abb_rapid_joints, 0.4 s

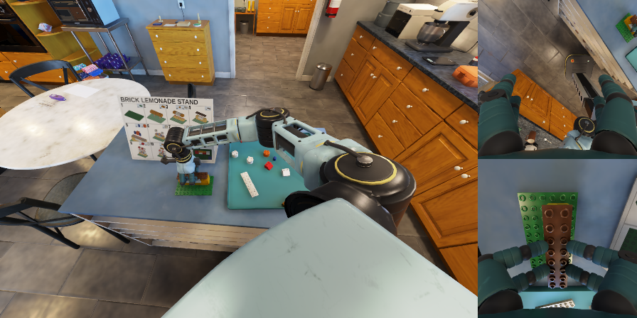R joints 67 30 -86 80 -109 79 -88, 509 -136 56, 0 0 -100, 75 -66 0, 20, tips 19 -18 109, 19 18 108, -19 18 108, -19 -18 109. L joints 2 135 27 87 139 -113 108, 355 354 565, 0 0 -100, 0 -100 0, 112, tips 19 66 131, 19 -66 131, -19 -66 131, -19 66 131. Torso joints 804. Base. Head -41 52. Camera 109 -49 646, 46 -40 -79, -66 -75 0
T_ROB_R: MoveAbsJ [66.7,30.4,-86.2,80.4,-108.6,79.0,-87.7], vmax, fine, tool0;
T_ROB_R: g_MoveTo 19.9;
T_ROB_R: Set_thumb [18.5,-18.0,108.8];
T_ROB_R: Set_index [18.6,18.2,108.4];
T_ROB_R: Set_middle [-18.6,18.1,108.4];
T_ROB_R: Set_ring [-18.6,-18.0,109.0];
T_ROB_L: MoveAbsJ [2.1,135.4,27.1,86.7,138.6,-113.1,107.9], vmax, fine, tool0;
T_ROB_L: g_MoveTo 111.7;
T_ROB_L: Set_thumb [18.6,66.1,131.1];
T_ROB_L: Set_index [18.6,-66.1,131.0];
T_ROB_L: Set_middle [-18.6,-66.1,131.0];
T_ROB_L: Set_ring [-18.6,66.1,131.1];
Set_torso [803.8];
Set_base [0.0,0.0,0.0];
Set_head [-41.4,52.4];

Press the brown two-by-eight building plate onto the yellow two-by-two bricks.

T_ROB_R: MoveAbsJ [66.8,32.6,-86.0,83.3,-108.5,79.2,-87.2], vmax, fine, tool0;
T_ROB_R: g_MoveTo 5.0;
T_ROB_R: Set_thumb [18.5,-15.5,106.8];
T_ROB_R: Set_index [18.6,13.2,105.4];
T_ROB_R: Set_middle [-18.6,13.2,105.5];
T_ROB_R: Set_ring [-18.6,-12.0,105.0];
Set_base [-0.1,0.0,0.0];
Set_head [-41.2,52.4];
